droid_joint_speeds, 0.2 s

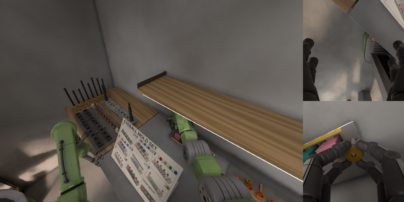R joints -7 50 6 48 132 132 110, 673 -129 86, 0 0 -100, 88 48 0, 6, tips 18 -10 147, 18 12 147, -18 11 147, -18 -12 147. L joints 32 -39 96 61 75 -165 133, 370 380 136, 0 0 -100, 0 -100 0, 126, tips 18 74 147, 18 -74 147, -18 -74 147, -18 74 147. Torso joints 730. Base. Camera 121 7 742, 80 6 -59, 7 -100 0

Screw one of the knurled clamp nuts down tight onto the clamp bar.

[0.00, 0.01, -0.05, 0.04, -0.02, 0.03, 0.62, 1.00, 0.000, 0.021, -0.010, 0.000, -0.029, -0.015, 0.000, -0.030, -0.015, 0.000, 0.030, -0.015, 0.00, -0.01, 0.00, 0.01, 0.00, 0.00, 0.00, 0.00, 0.000, 0.000, 0.000, 0.000, 0.000, 0.000, 0.000, 0.000, 0.000, 0.000, 0.000, 0.000, 0.000, 0.000, 0.000, 0.00]
